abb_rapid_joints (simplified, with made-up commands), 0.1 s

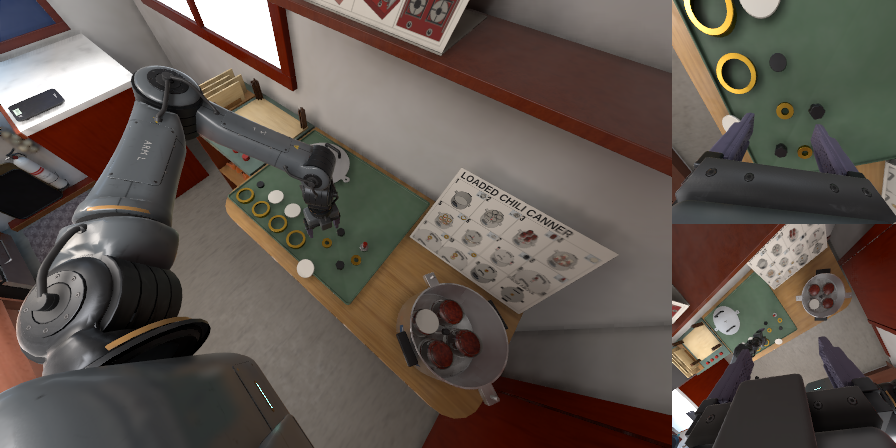R joints 152 2 -137 52 74 111 -53, 450 -13 747, 16 11 -98, -31 -94 -16, 94. L joints 98 58 -123 115 -64 -7 34, 396 315 116, 0 0 -100, 94 -34 0, 80. Torso joints 767. Base. Head 47 63. Camera 203 46 790, 31 33 -89, 73 -68 0
T_ROB_R: MoveAbsJ [152.4,1.7,-137.0,52.0,74.3,111.0,-52.8], v10, fine, tool0;
T_ROB_R: g_MoveTo 94.0;
T_ROB_L: MoveAbsJ [97.6,57.9,-123.0,114.8,-63.9,-6.9,34.3], v10, fine, tool0;
T_ROB_L: g_MoveTo 80.0;
Set_torso [766.8];
Set_base [0.0,0.0,0.0];
Set_head [46.9,62.9];

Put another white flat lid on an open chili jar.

T_ROB_R: MoveAbsJ [152.3,1.7,-136.7,51.7,73.4,111.4,-53.4], v20, fine, tool0;
T_ROB_L: MoveAbsJ [96.3,66.1,-122.8,111.2,-63.7,-6.8,16.9], v400, fine, tool0;
Set_torso [764.7];
Set_base [0.1,-0.1,0.0];
